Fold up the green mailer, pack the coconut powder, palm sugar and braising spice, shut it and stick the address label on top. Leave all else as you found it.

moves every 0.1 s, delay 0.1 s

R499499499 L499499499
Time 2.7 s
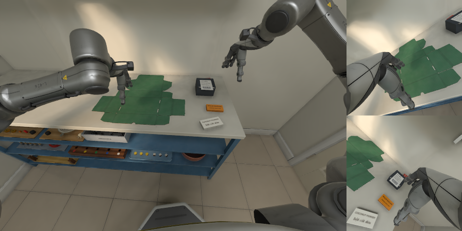C547 R562564374500600500488500599104t509490633i525612635m507613635r489613631e632551307 L449580358500600500512500401104t509510633i525388635m507387635r489387631e373558300 E494547

B503503498
B510510493
B520520487
B530530481
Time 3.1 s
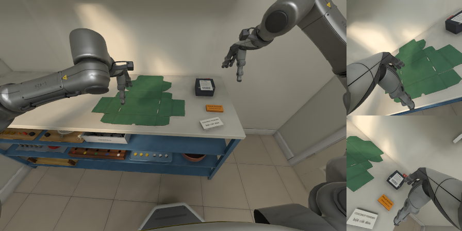C547 R561564375499600500488500599104t509490633i525612635m507613635r489613631e631551308 L449580358500600500512500401104t509510633i525388635m507387635r489387631e373558299 E494547

B538538476
B544542472
B546544470
B546544470
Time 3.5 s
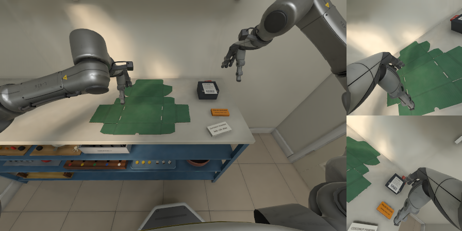C547 R561564375500600500488500599104t509490633i525612635m507613635r489613631e633551307 L449581358500600500512500401104t509510633i525388635m507387635r489387631e375558296 E494547

B542541472
B536536476
B528529482
L502498497 B519519488
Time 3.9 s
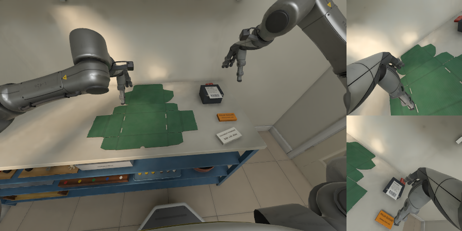C547 R562565374500600499488501599104t509490633i525612635m507613635r489613631e633551306 L449581357500600500512500401104t509510633i525388635m507387635r489387631e375558297 E494547

B509509494
hold
hold
hold
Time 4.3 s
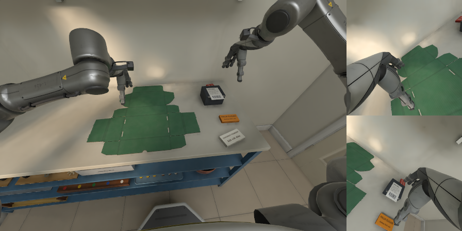C547 R562564374500600500488500599104t509490633i525612635m507613635r489613631e632550307 L449580357500600500512500401104t509510633i525388635m507387635r489387631e373558299 E494547

hold
R498500501
hold
hold
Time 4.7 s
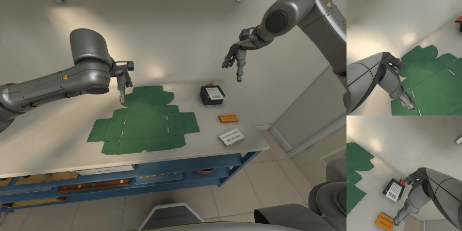C547 R562565374500600499488501599104t509490633i525612635m507613635r489613631e632551307 L449580358500600500512500401104t509510633i525388635m507387635r489387631e374558300 E494547

hold
hold
hold
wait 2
Re500499501 Le501500500
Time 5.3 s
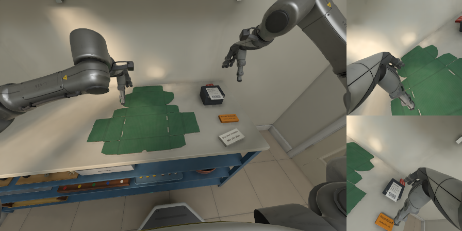C547 R562565374500600500488500599104t509490633i525612635m507613635r489613631e632551307 L449580358500600500512500401104t509510633i525388635m507387635r489387631e373558300 E494547

hold
R499500499e501495499 L500500499e500497498
Re501494498 Le499496498
Re502492498 L499500499e499494497
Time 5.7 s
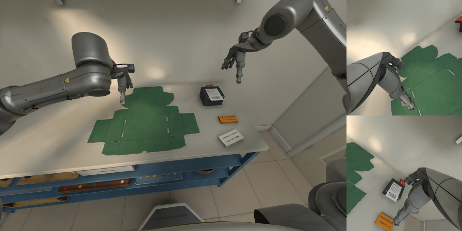C547 R562567374500600500488500599104t509490633i525612635m507613635r489613631e632552307 L449583358500600500512500401104t509510633i525388635m507387635r489387631e373560299 E494547

Re501493498 Le499496497
Re502492497 Le499494497
Re502491497 Le500494497
Re502490497 Le500493497
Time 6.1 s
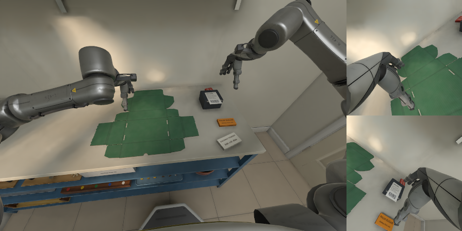C547 R562574374500600500488500599104t509490633i525612635m507613635r489613631e633555305 L449590358500600500512500401104t509510633i525388635m507387635r489387631e373564298 E494547

Re501490497 Le500493497
Re501491497 Le500494496
Re501490497 Le500493496
Re501490497 Le500493496
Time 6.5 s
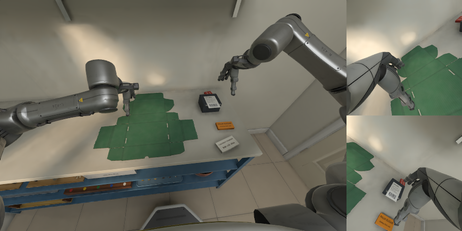C547 R562583374500600500488500599104t509490633i525612635m507613635r489613631e634559304 L449599358500600500512500401104t509510633i525388635m507387635r489387631e372569297 E494547

Re500490497 Le501493496
Re500490497 Le501492496
Re500489497 Le501491495
Re500489497 Le501491495
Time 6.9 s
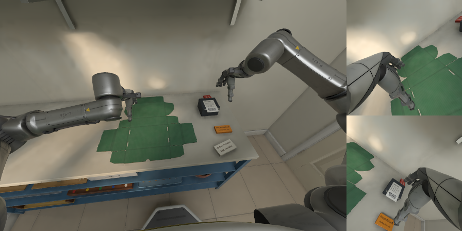C547 R562592374500600499488500599104t509490633i525612635m507613635r489613631e635563302 L449608358500600500512500401104t509510633i525388635m507387635r489387631e373575295 E494547

Re500489497 L500499498e501491496
Re499492498 Le501492497
R500498498e499494499 Le501494497
Re499495500 L499499499e501495498
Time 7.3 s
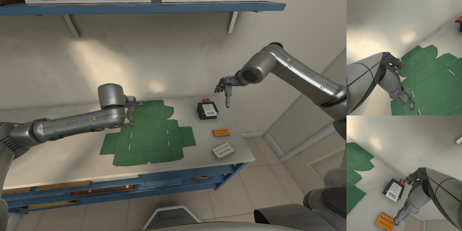C547 R562601374500600500488500599104t509490633i525612635m507613635r489613631e635567300 L449617357500600500512500401104t509510633i525388635m507387635r489387631e373580293 E494547

Re499496500 Le501496498
L499498499
R499498499
hold
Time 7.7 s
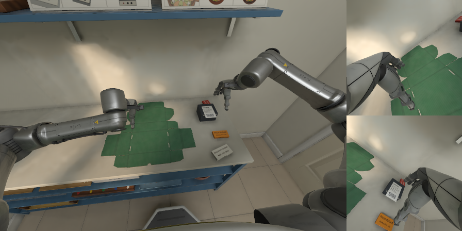C547 R562605374500600500488500599104t509490633i525612635m507613635r489613631e635569299 L449620358500600500512500401104t509510633i525388635m507387635r489387631e373582292 E494547

hold
hold
E499503
E497517
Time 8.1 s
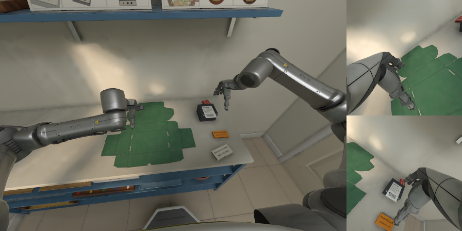C547 R562604374500600500488500599104t509490633i525612635m507613635r489613631e635569299 L449620357500600500512500401104t509510633i525388635m507387635r489387631e373582292 E494547

E494533
E492540
E494531
hold
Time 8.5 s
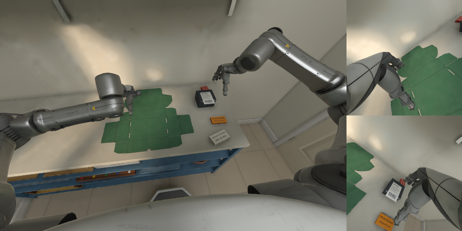C554 R558602377500600500486500599104t509490633i525612635m507613635r489613631e634567304 L446618358500600500514500401104t509510633i525388635m507387635r489387631e371580290 E492554

hold
hold
hold
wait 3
Ri498500500m499491500r500498500
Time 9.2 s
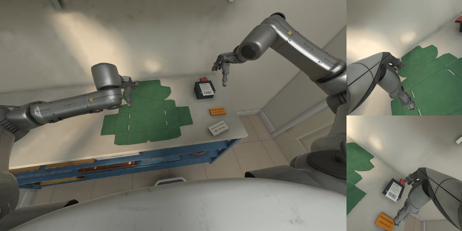C556 R557601378500600500485500599104t509490633i525612635m507613635r489613631e633566306 L445617358500600500515500401104t509510633i525388635m507387635r489387631e371579290 E492556

Ri496500500m498468493r499474500
Ri493500500m499444471r499442481
Ri494500500m501451453r500439454
Rm503473457r501464445
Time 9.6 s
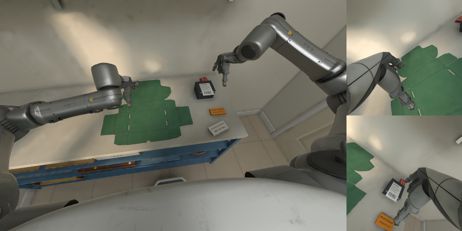C556 R557601378500600500485500599081t509490633i519612635m504563615r487565621e633566306 L445617358500600500515500401104t509510633i525388635m507387635r489387631e371579290 E492556

Rr501489467
Rm500498491r501498489
Rr501500494
hold
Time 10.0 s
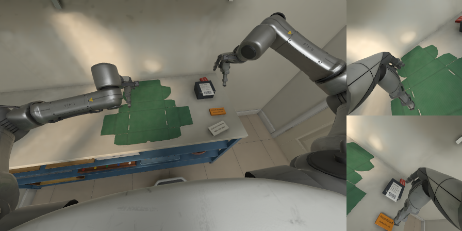C556 R557601378500600500485500599074t509490633i517612634m506548581r489542576e633566306 L445617358500600500515500401104t509510633i525388635m507387635r489387631e371579290 E492556

Rr500501497
Li499500500m500503500
Li497500500m499521497r499514501
Li494500500m499551481r499542493
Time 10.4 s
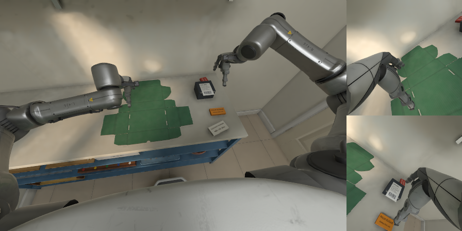C556 R557601378500600500485500599074t509490633i517612634m506548580r489543571e633566306 L445617358500600500515500401104t509510633i524387635m506390635r489388631e371579290 E492556

Li493500500m500557455r500564464
Lm501537452r501549446
Lm501512469r502522456
hold
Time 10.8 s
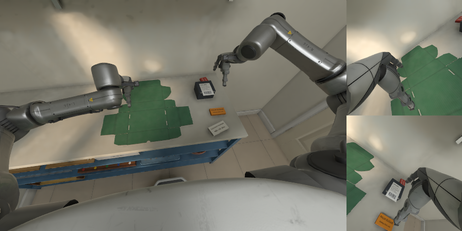C556 R557601378500600500485500599074t509490633i517612634m506548580r489543571e633566306 L445617358500600500515500401073t509510633i517389635m506452587r488456586e371579290 E492556

Lm500501496r501501493
Lr500500495
hold
hold
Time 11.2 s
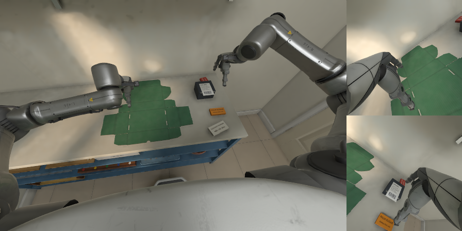C556 R557601378500600500485500599074t509490633i517612634m506548580r489543571e633566306 L445617358500600500515500401073t509510633i517389635m506453580r489457573e371579290 E492556

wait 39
R498500499500500501500
R493502499500501504500e497502502
R487505499500502508500e498503501
R481506499499502512500e499505500
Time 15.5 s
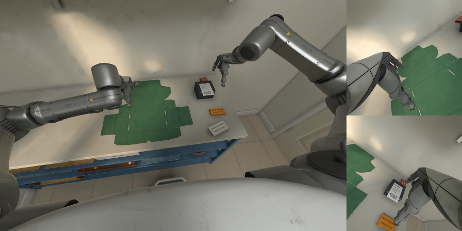C556 R555603378496600499486500599074t509490633i517612634m506548580r489543571e633567306 L445618358500600500515500401073t509510633i517389635m506453580r489457572e371579290 E492556

R476508499498503516500e498510500
R471508499498504521500e497513499
R466509498497506525500e497516498
R463508497495507529500e496517498
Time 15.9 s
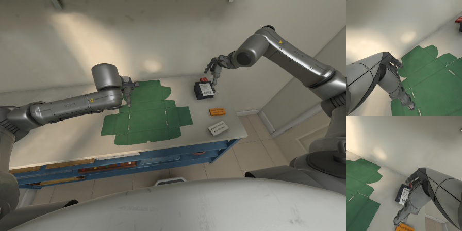C556 R544606378471596497491500600074t509490633i517612634m506548580r489543571e632570305 L445618358500600500515500401073t509510633i517389635m506453580r489457572e371579290 E492556

R461505497493509532500e496518497
R461502497491511536500e496520496
R461499498488513540500e495522495
R466495500486515544500e495524493
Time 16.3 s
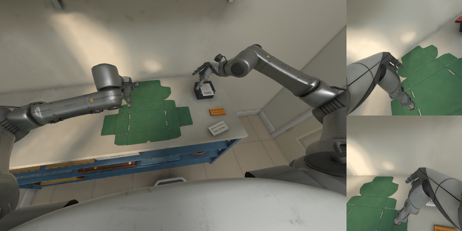C556 R526607377431572494503511599074t509490633i517612634m506548580r489543571e631577304 L445618358500600500515500401073t509510633i517389635m506453580r489457572e371579290 E492556

R470490502483517547500e495525492
R477486503480518550500e494526492
R483480505476518555500e492526493
R489472507471519561500e489526494
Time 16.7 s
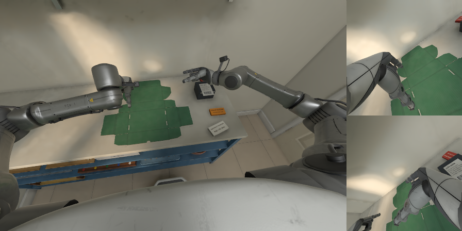C556 R514600379401512503508542591074t509490633i517612634m506548580r489543571e629586301 L445618358500600500515500401073t509510633i517389635m506453580r489457572e371579290 E492556

R494466509465518566500e486525498
R499463510460515570500e483522503
R503468513456511571500e481519508
R502473512453507572500e478516512
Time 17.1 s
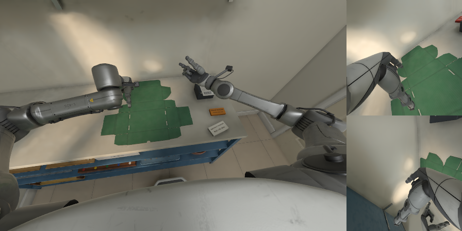C556 R514584385431439540469574559074t509490633i517612634m506548580r489543571e625594300 L445618358500600500515500401073t509510633i517389635m506453580r489457572e371579290 E492556

R500485512451504570500e477512516
R495498510450503567500e476509518
R489512506450502565500e475507519
R483523500450503561500e476504519
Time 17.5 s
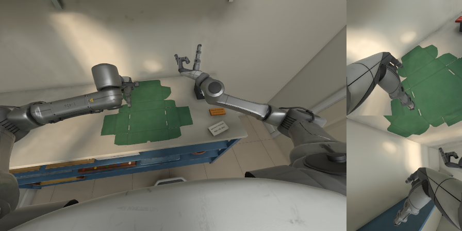C556 R516580392497451587409538518074t509490633i517612634m506548580r489543571e617599305 L445618358500600500515500401073t509510633i517389635m506453580r489457572e371579290 E492556

R478532493450505556500e476503519
R474538485450507550500e477501519
R472541477452509544500e478500518
R471542470454511539500e478499517
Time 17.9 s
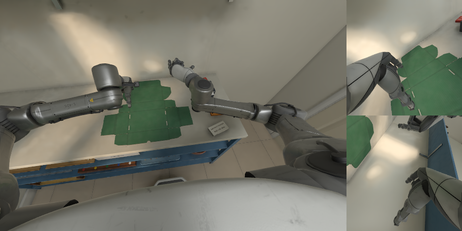C556 R508598389515528595406475522074t509490633i517612634m506548580r489543571e608601312 L445618358500600500515500401073t509510633i517389635m506453580r489457572e371579290 E492556

R473541465456512533500e480498515
R475539461459514527500e481497514
R479535459462515520500e481496514
R483531458466515515500e482496513
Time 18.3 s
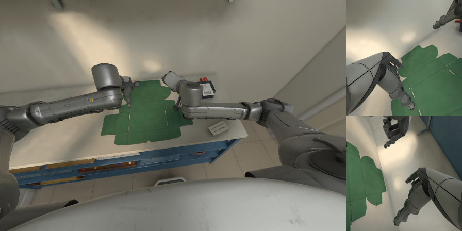C556 R496618373505581558429462559074t509490633i517612634m506548580r489543571e599601318 L445618358500600500515500401073t509510633i517389635m506453580r489457572e371579290 E492556

R486527458470514511500e484496511
R490522462475514507500e486496510
R494518465478513505500e487496508
R496515470482511502500e490496508
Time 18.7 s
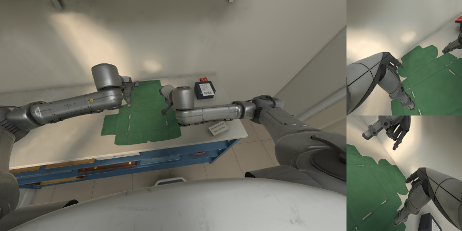C556 R491630356500598521448482584074t509490633i517612634m506548580r489543571e593600322 L445618358500600500515500401073t509510633i517389635m506453580r489457572e371579290 E492556

R498511475486509501500e491497506
R499508480490507500500e493497505
R500504486493504500500e496497504
R500502492496502500500e497498503
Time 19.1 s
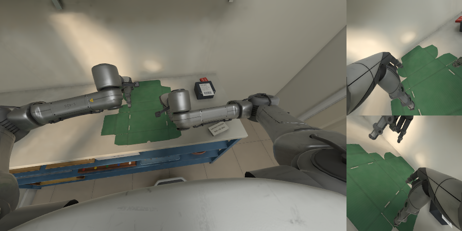C556 R490635345500600502459498591074t509490633i517612634m506548580r489543571e589599325 L445618358500600500515500401073t509510633i517389635m506453580r489457572e371579290 E492556

hold
hold
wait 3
R502499499
hold
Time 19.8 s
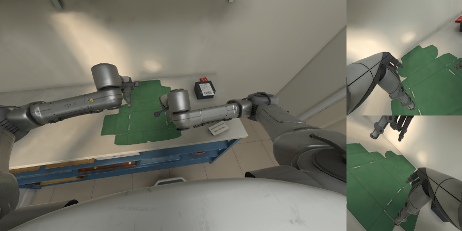C556 R490635344500600500460500592074t509490633i517612634m506548580r489543571e589598325 L445618358500600500515500401073t509510633i517389635m506453580r489457572e371579290 E492556

hold
hold
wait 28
R512509513497500498500 L485511498498502500500
R523519528495500497500 L469524498496505500500
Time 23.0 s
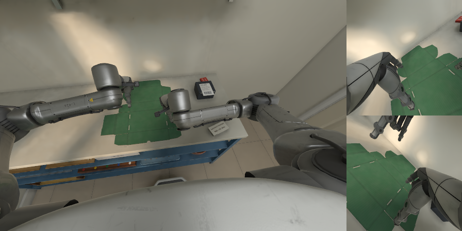C556 R491635344500600500460500592074t509490633i517612634m506547580r489543571e589598325 L445618358500600500514500401073t509510633i517389635m506453580r489457572e371579290 E492556

R529525536493500497500 L460530498495506500500
R529524536494500498500 L460529498496506500500
R530524536494500498500 L461529498496506500500e482494474
R529523536494501498500 L462529498496506500500
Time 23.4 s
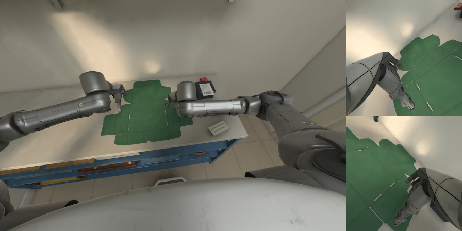C556 R502645359505599490460511591074t509490633i517612634m506548580r489543571e597595323 L429630357500600493506493400073t509510633i517389635m506453580r489457572e363579279 E492556

R529524536494501497500 L462529498495506500500
R527523534495500497500e504490504 L461530497495506500500
R518514521497500499500e502493503 L461529498496506500500
R507504507499500500500 L461529498496506500500
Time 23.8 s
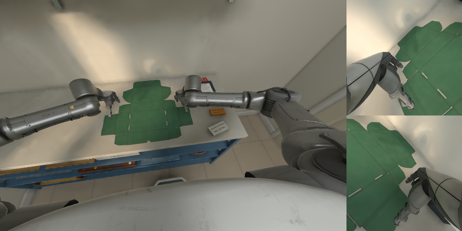C556 R514655373508598481461521590074t509490633i517612634m506548580r489543571e601591324 L413643356499599486497486401073t509510633i517389635m506453580r489457572e358576270 E492556

L462529497496506500500
L464527497496505500500
R501499499 L477517498497503500500
hold
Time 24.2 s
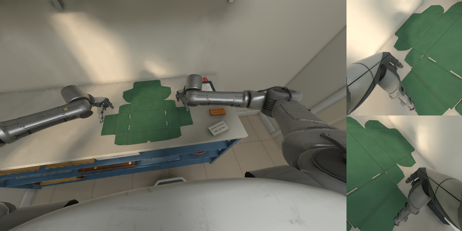C556 R514656374508598481461521590074t509490633i517612634m506547580r489543571e602590324 L398655355498598480489479403073t509510633i517389635m506453580r489457572e355575265 E492556

hold
hold
hold
hold
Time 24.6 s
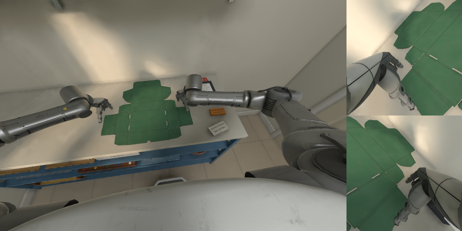C556 R514656374508598481461521590074t509490633i517612634m506548580r489543571e601590324 L397656355497598479489479403073t509510633i517389635m506453580r489457572e355575265 E492556

hold
L502498499
hold
hold
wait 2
